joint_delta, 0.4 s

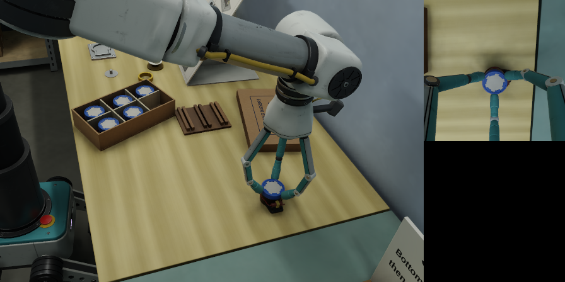R joints 75 49 -98 59 -89 68 -56, 607 -381 42, 0 0 -100, -40 -92 0, 38, tips 0 -25 199, 23 13 199, -22 13 199. Torso joints 460. Base. Camera 370 -902 624, 16 74 -66, 98 -16 6

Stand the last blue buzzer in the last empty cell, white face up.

R550540502624478547651485t500513496i482489494m517490495 B500500500
